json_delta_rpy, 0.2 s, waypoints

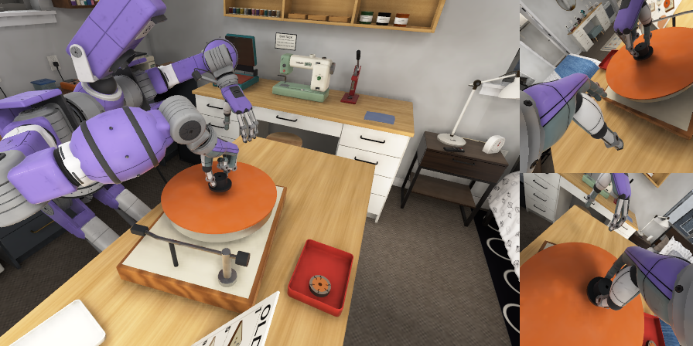R 515 -134 1027, 0 0 -100, 35 94 0, 19, tips 15 22 124, 16 67 125, 6 45 63, -10 43 55. L 486 79 1052, 0 0 -100, -82 57 0, 90, tips 15 6 125, 21 -99 126, 4 -100 125, -13 -100 122. Base. Camera 741 -649 1423, -19 80 -56, 97 25 3

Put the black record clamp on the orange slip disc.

{"right": {"position": {"x": -0.4, "y": -0.1, "z": -4.6}, "grip": 0.04, "thumb": {"thumb_x": 1.1, "thumb_y": 14.2, "thumb_z": -3.3}, "index": {"index_x": 1.8, "index_y": -13.4, "index_z": -3.7}, "middle": {"middle_x": 0.0, "middle_y": 0.0, "middle_z": -0.1}, "ring": {"ring_x": 0.0, "ring_y": -0.4, "ring_z": 0.4}}, "left": {"position": {"x": 0.3, "y": 0.0, "z": -0.1}, "thumb": {"thumb_x": 0.1, "thumb_y": -0.1, "thumb_z": 0.0}, "index": {"index_x": -0.1, "index_y": 0.3, "index_z": 0.2}, "middle": {"middle_x": 0.2, "middle_y": 0.8, "middle_z": -0.3}, "ring": {"ring_x": 0.0, "ring_y": 0.4, "ring_z": 0.3}}, "base": {"forward": 0.1, "left": -0.1, "turn_left": 0.0}}
